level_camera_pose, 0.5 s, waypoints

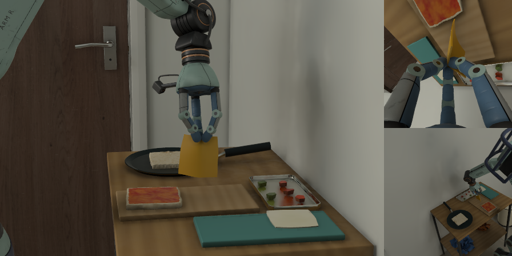R 18 316 1241, 6 92 -39, 79 19 59, 2, tips 0 -9 148, 7 4 149, -8 5 148. Base. Camera 457, 0 24 97, 100 0 0
R504579560506592461579519559002t500500500i500500500m500500500 B500500500

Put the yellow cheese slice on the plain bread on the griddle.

R490580608505591459580521556000t500506496i492495495m508496495
